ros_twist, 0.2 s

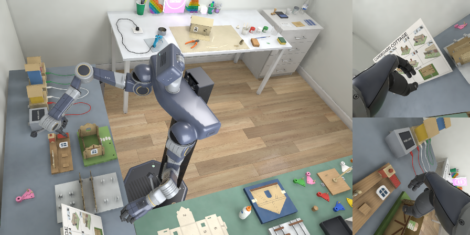R 513 -275 876, -38 8 -92, 2 -99 -10, 49, tips 14 15 124, 24 79 126, 6 79 125, -10 40 66, -21 40 59. L 380 341 931, 34 0 -94, -94 0 -34, 18, tips 15 -30 125, 23 -63 125, 6 -63 126, -9 -40 65, -22 -39 60. Base. Camera 587 752 2147, -43 -52 -74, -86 47 17

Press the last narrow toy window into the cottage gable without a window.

right_twist: {linear: {x: 0.032, y: 0.008, z: -0.105}, angular: {x: -0.20, y: -0.49, z: -0.38}}
right_gripper: {position: 0.049}
right_thumb: {thumb_x: 0.000, thumb_y: 0.000, thumb_z: 0.000}
right_index: {index_x: 0.000, index_y: 0.000, index_z: 0.000}
right_middle: {middle_x: 0.000, middle_y: 0.000, middle_z: 0.000}
right_ring: {ring_x: 0.000, ring_y: 0.000, ring_z: 0.000}
right_little: {little_x: 0.000, little_y: 0.000, little_z: 0.000}
left_twist: {linear: {x: 0.000, y: 0.000, z: 0.000}, angular: {x: 0.00, y: 0.00, z: 0.00}}
left_gripper: {position: 0.019}
left_thumb: {thumb_x: 0.000, thumb_y: 0.000, thumb_z: 0.000}
left_index: {index_x: 0.000, index_y: 0.000, index_z: 0.000}
left_middle: {middle_x: 0.000, middle_y: 0.000, middle_z: 0.000}
left_ring: {ring_x: 0.000, ring_y: 0.000, ring_z: 0.000}
left_little: {little_x: 0.000, little_y: 0.000, little_z: 0.000}
cmd_vel: {linear: {x: 0.000, y: 0.000}, angular: {z: 0.00}}
